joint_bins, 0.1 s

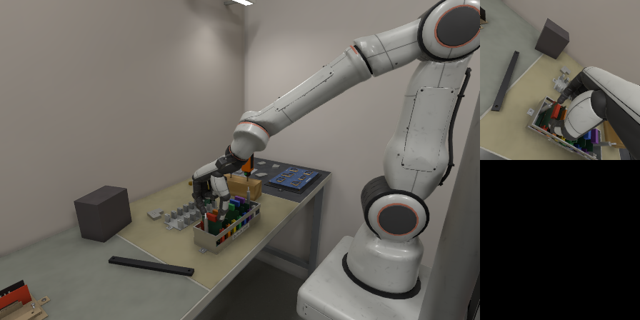R joints -22 -11 137 -32 24 31, 492 161 111, 0 0 -100, 99 12 0, 27, tips 21 33 177, 21 100 178, 9 63 95, -14 59 82, -31 57 76. Torso joints 432. Base. Camera -31 611 494, 64 -71 -30, -74 -67 -1

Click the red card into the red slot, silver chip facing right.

128 128 128 128 128 128 51 128 128 128 128 128 128 128 128 130 128 128 128 128 128 128 128 128 128 128
